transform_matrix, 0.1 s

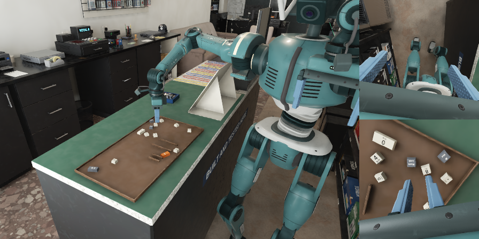R 264 -514 906, -1 -1 -100, -62 -78 1, 24. L 320 148 1202, 0 0 -100, 0 -100 0, 110. Base. Camera 911 250 1440, -64 -61 -48, -70 72 2
right matrix: 0.784 -0.620 -0.008 0.264 -0.620 -0.784 -0.008 -0.514 -0.001 0.012 -1.000 0.906; gripper: 0.024
left matrix: 1.000 -0.001 0.000 0.320 -0.001 -1.000 0.000 0.148 0.000 0.000 -1.000 1.202; gripper: 0.110
base: 0.000 0.000 0.000

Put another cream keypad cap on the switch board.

right matrix: 0.835 -0.551 -0.003 0.306 -0.551 -0.835 -0.001 -0.475 -0.002 0.002 -1.000 0.899
left matrix: 1.000 -0.001 -0.001 0.320 -0.001 -1.000 0.000 0.148 -0.001 0.000 -1.000 1.202
